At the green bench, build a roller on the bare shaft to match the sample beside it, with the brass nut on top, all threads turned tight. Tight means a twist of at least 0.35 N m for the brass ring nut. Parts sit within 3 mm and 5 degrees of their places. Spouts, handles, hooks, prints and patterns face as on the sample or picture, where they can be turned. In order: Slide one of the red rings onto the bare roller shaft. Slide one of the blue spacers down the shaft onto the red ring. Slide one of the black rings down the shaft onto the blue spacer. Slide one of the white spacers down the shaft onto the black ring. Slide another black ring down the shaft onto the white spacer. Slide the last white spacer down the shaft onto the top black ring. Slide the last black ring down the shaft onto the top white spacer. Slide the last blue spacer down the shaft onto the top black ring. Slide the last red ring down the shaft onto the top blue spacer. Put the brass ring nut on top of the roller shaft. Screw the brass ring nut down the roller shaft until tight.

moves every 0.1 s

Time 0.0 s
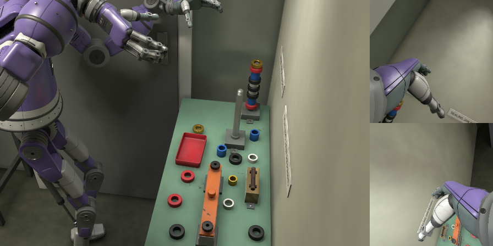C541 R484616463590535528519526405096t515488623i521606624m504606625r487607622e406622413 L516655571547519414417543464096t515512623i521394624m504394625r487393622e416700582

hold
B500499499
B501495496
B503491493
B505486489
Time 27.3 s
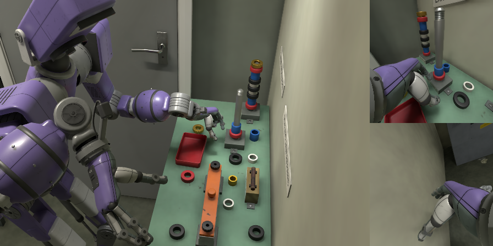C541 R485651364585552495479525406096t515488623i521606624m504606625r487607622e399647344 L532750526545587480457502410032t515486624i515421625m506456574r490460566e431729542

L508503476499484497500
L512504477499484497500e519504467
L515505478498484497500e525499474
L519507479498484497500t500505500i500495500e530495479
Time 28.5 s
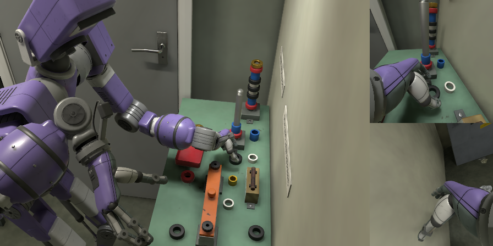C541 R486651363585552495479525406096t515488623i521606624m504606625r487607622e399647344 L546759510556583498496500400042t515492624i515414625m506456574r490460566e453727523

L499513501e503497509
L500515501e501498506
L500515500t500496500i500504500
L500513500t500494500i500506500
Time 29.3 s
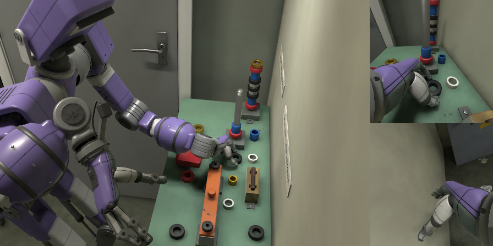C541 R485651364585552495479525406096t515488623i521606624m504606625r487607622e399647344 L546766511557582499496502400033t515486624i516419625m506456574r490460566e454727524

Lt500497500i499505500
Lt500496500
Lt500496500
Lt500496500
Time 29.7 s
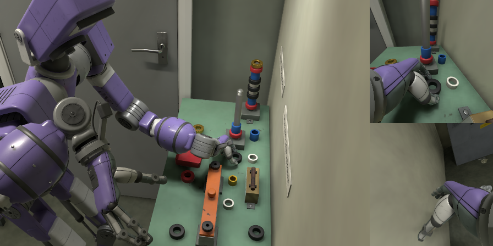C541 R485651364585552495479525406096t515488623i521606624m504606625r487607622e399647344 L546766511557582500496502400029t515482624i515419625m506456574r490460566e454727524

Lt500496500i499500500
L500503498
L500495498t500501500i500502500
L500484499498501501500t500497499i500508500m500500499r500500499
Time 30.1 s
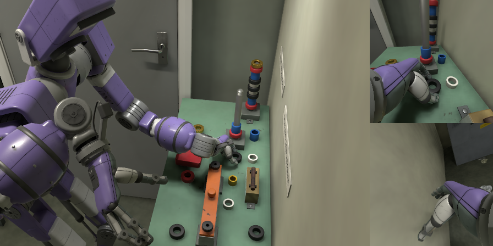C541 R486652364585553495479525406096t515488623i521606624m504606625r487607622e399647344 L546764510556583498496501400028t515480624i515419625m506456574r490460566e454727524

L499468501t501492499i501511500m500500497r500500497
L498457503499502500500t501488498i501511499e504497511
L497453503500507500500i501509499m500500497r500500497e505495517
L497451503500511500500t501487498i501511499m500500497r500500497e504494519
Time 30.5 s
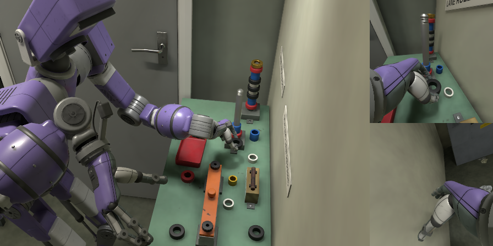C541 R486651364585552495479525406096t515488623i521606624m504606625r487607622e399647344 L545745511556583494489500401026t515479624i515421625m506456571r490460563e455725529

L497450504500514500500m500500497e505493520
L498450504500516500500m500500497r500500497e507491522
L499452503500516500500e510489521
L501453504500516500500m500500497r500499497e512487520
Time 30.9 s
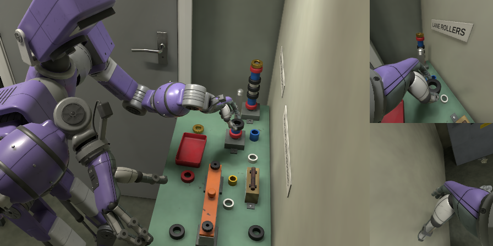C541 R485651364585552495479525406096t515488623i521606624m504606625r487607622e399647344 L544724512552583481466500406025t515479624i515421626m506456568r490460560e458722538

L502455508500517500500e512485520
L504455513500517500500e511483522
L506458522500517500500m500500497r500499498e509482526
L507464531499516500500e504482529
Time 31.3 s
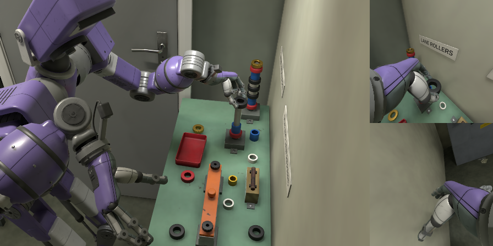C541 R486652364585553495479525406096t515488623i521606624m504606625r487607622e399647344 L546705519546583468443500418025t515479624i515421626m506456564r490458557e463714548

L507478538499512500500e495485530
L507490541500509500500m500499499r500499499
L505501533500506500500
L503505522
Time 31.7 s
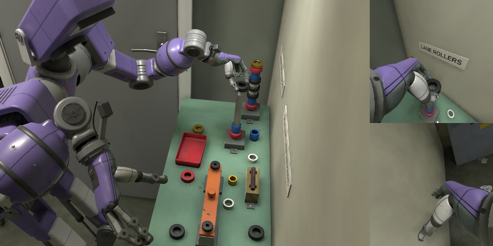C541 R485651364585552495479525405096t515488623i521606624m504606625r487607622e399647344 L548701534541583462433500426026t515479624i515421626m506455563r490457556e459709560

L502504511
hold
L500501500
hold
L499501499
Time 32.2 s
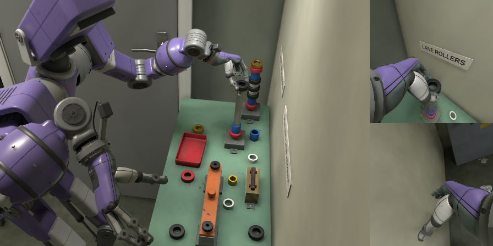C541 R486651364585552495479525406096t515488623i521606624m504606625r487607622e399647344 L548702536541583462433500426026t515479624i515421626m506455563r490457556e458709561

L498504498
L497507498
L497510499
L499512500
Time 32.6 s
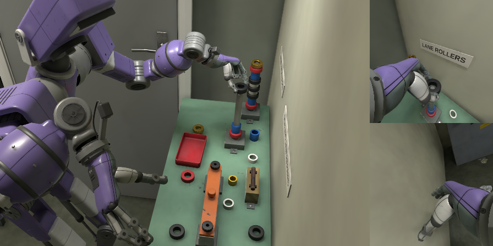C541 R486651364585552495479525406096t515488623i521606624m504606625r487607622e399647344 L547705536541583463433500426026t515479624i515421626m506455563r490457556e456711561

L500515500
L500519500
L500527500
L500536500
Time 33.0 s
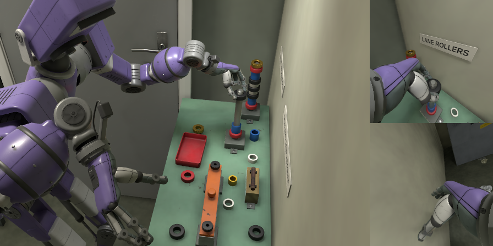C541 R486651364585552495479525406096t515488623i521606624m504606625r487607622e399647344 L547713536541583463433500426026t515478624i515421626m506455563r490457556e451714560

L500540500e481511497
L499540500e482509497
L499539500e484509495
L500538500e486509494
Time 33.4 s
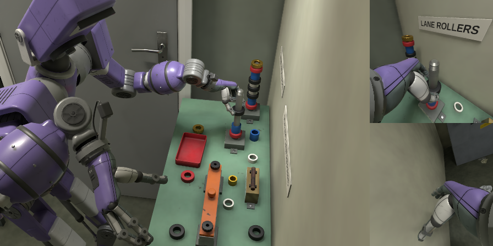C541 R486651364585552495479525406096t515488623i521606624m504606625r487607622e399647344 L547731536541583463433500426026t515478624i515421626m506455563r490457556e443719558

L500532500t500489498i501513498e489507494
L499522500e493505496
L499515500
L500510500t500492498i501509499
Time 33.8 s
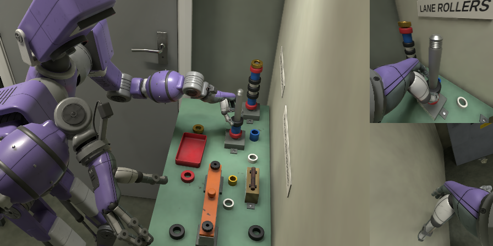C541 R486652364585553495479525406096t515488623i521606624m504606625r487607622e399647344 L547741536541583463433500426025t515478624i515421625m506455563r490457556e440721556

Lt500497500i500503500
Lt500501500i500499500
Lt500501500i500498500
L500500500t500502500i500498500
